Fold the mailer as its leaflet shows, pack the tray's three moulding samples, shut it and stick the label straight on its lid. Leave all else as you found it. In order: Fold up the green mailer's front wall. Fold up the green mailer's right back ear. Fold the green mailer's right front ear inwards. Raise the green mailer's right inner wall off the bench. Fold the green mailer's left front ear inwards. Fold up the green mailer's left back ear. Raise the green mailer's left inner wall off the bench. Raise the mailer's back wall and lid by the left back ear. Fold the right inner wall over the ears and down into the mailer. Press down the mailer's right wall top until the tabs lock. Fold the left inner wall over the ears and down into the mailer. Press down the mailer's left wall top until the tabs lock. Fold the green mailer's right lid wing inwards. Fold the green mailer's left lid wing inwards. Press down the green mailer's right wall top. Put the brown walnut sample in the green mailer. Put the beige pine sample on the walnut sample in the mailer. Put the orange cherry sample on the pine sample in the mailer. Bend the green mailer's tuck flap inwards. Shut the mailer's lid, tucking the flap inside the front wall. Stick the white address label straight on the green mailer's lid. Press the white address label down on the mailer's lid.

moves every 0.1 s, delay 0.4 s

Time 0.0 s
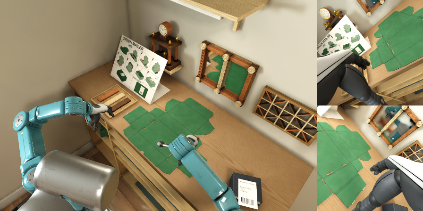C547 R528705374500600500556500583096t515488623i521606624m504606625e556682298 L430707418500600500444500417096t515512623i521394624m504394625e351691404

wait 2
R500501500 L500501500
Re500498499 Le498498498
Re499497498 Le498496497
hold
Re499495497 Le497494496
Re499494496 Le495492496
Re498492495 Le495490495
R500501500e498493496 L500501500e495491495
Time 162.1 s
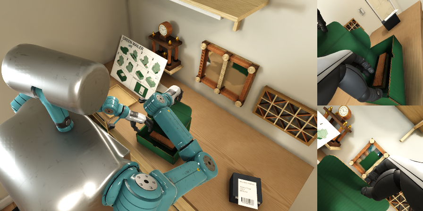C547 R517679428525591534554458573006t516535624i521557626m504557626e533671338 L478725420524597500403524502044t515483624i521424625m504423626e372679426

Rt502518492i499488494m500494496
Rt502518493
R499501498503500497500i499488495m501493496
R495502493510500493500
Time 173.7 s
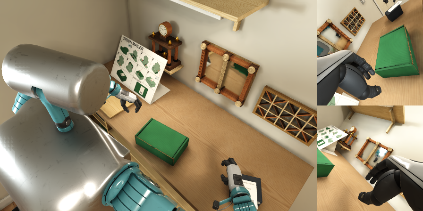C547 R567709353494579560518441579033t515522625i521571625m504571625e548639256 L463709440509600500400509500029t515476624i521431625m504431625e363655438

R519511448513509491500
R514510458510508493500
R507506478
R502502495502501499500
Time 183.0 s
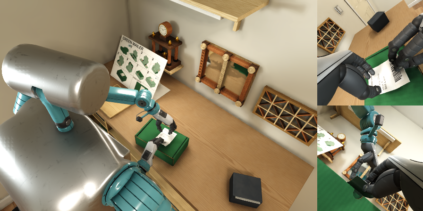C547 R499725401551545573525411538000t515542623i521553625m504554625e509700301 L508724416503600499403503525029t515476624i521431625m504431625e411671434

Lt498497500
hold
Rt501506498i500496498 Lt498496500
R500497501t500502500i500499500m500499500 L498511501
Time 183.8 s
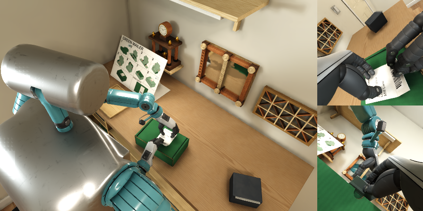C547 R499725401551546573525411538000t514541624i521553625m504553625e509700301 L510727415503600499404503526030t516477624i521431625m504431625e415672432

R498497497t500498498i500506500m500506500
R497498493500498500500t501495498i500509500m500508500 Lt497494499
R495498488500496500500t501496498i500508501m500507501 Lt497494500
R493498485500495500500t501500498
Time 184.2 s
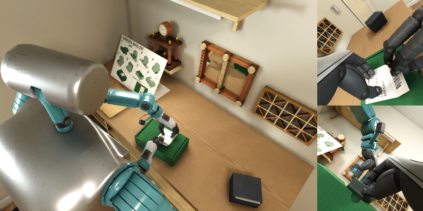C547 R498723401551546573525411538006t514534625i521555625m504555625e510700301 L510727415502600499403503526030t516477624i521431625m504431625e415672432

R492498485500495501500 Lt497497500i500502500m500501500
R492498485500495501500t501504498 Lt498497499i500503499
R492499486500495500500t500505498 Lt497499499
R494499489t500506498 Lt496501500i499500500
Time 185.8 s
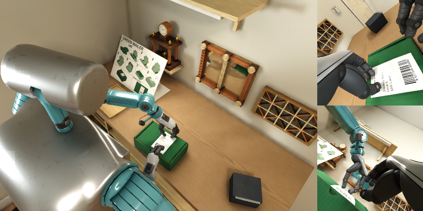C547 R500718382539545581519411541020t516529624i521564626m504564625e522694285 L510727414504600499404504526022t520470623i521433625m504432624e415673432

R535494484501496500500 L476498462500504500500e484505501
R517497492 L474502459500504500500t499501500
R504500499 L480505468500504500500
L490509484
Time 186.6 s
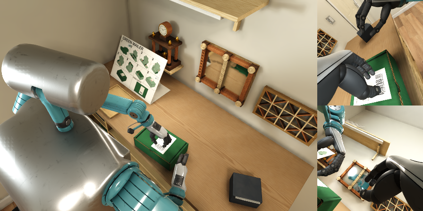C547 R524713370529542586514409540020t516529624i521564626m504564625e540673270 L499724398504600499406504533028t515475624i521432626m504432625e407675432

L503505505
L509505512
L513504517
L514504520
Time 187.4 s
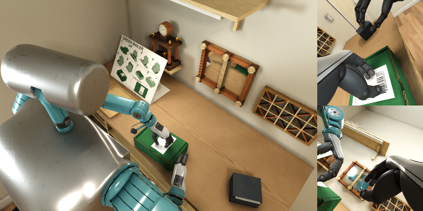C547 R524713370530542586514409540020t516529624i521564626m504564625e540673270 L502727401503600499406503533029t518476624i521432626m504432625e410675432

L500505503t494500500
hold
hold
hold
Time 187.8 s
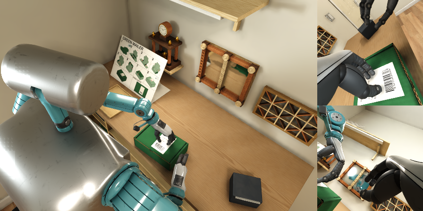C547 R524713370530542586514409540020t516529624i521564626m504564625e540673270 L505727404503600499406503533028t517474625i521432626m504432625e412674432

hold
R501500501 Lt496501499
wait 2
Lt498502500
Rt500497501i500503500m500504500 L499501502500499500500t499505500i500497499m500497500
Rt500491501i500509500m500509500 L495483504500497499500t499512501i500491500m500491501
Rt500486500i500514500m500514500 L490463508500495498500t500519500i500486500m500486501
Rt500483500i500517500m500515500 L478461516500494498500t502517500i500483500m500483500
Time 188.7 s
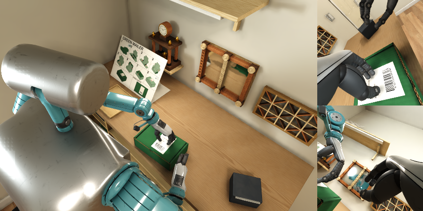C547 R524713370530542586514409540020t516529624i521564626m504564625e540673270 L505727404503600499406503533028t513475624i521432626m504432625e412674432

Rt500482500i500517500m500517500 L466472524499493499500t503516500i500483500m500483500
Rt500482500i500517500m500518500 L458483529499493499500t502515500i500485500m500483500
Rt500485500i500517500m500518500 L456489531499493499500t501513500i500484499m500483500
Rt500483498i500513499m500517499 L455491531500493499500t500511499i500488499m500487500e448481507
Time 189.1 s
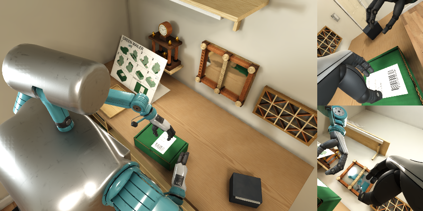C547 R525713370530542586514409540042t515519625i521576626m504576626e540673270 L502717407505600499404505528053t513489624i521420626m504420626e409672434

Ri500509498 L456491532500493499500t500507499e449478504
Ri500504499m500506500 L455492531499493499500e450476500
Ri500505498 L458493529499494499500
L474495519
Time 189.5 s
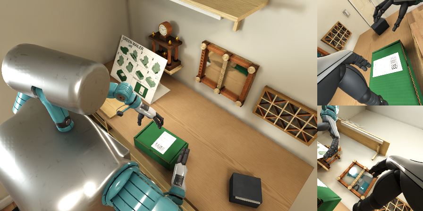C547 R525713370530542586514409540086t515497625i521599626m504598626e540673270 L484710419507600499402507517094t515507624i521398625m504398626e390667440

L491498507500499500500i500498499
R501501500
hold
hold
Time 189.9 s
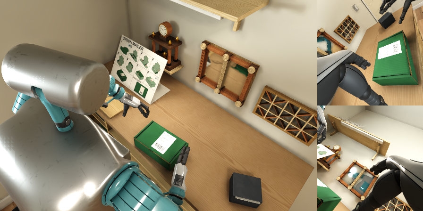C547 R524713370530542586514409540096t515488623i521604624m504607625e540673270 L467707432509600499401509508096t515512623i521397625m504394626e369657440

hold
hold
R499500499
hold
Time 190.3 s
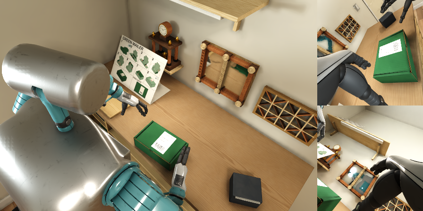C547 R525713370530542586514409540096t515487623i521606624m504607626e540673270 L466707432509600499401509508096t515512623i521399626m504394626e366655440

hold
hold
hold
hold
hold
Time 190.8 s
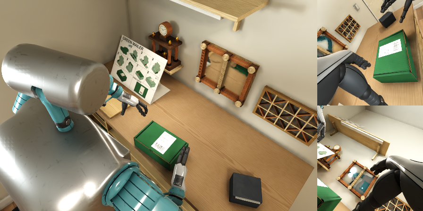C547 R524713370530542586514409540096t515487623i521606624m504607626e540673270 L466707432509600499401509508096t515512623i521399626m504394626e366655440

hold
hold
hold
hold
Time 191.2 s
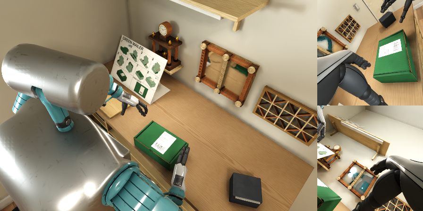C547 R524713370530542586514409540096t515487623i521606624m504607626e540673270 L466707432509600499401509508096t515512623i521399626m504394626e366655440

hold
hold
hold
hold
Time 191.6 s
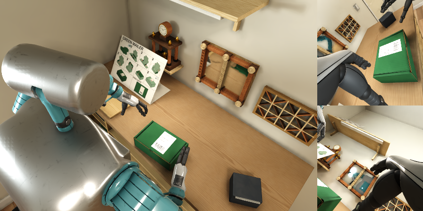C547 R524713370530542586514409540096t515487623i521606624m504607626e540673270 L466707432509600499401509508096t515512623i521399626m504394626e366655440

done
